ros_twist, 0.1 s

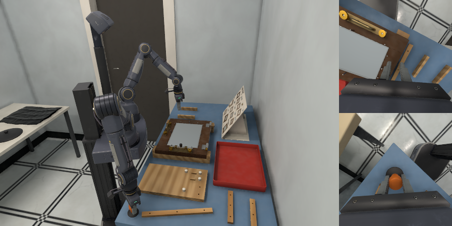R 90 -511 28, -4 5 -100, -44 90 6, 32. L 432 240 181, 1 0 -100, 1 100 0, 24. Base. Camera 234 -1278 907, 7 89 -45, 99 -11 -5

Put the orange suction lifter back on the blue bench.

right_twist: {linear: {x: 0.000, y: 0.004, z: 0.000}, angular: {x: 0.00, y: 0.00, z: 0.00}}
right_gripper: {position: 0.048}
left_twist: {linear: {x: 0.000, y: 0.000, z: 0.000}, angular: {x: 0.00, y: 0.00, z: 0.00}}
left_gripper: {position: 0.024}
cmd_vel: {linear: {x: 0.000, y: 0.000}, angular: {z: 0.00}}
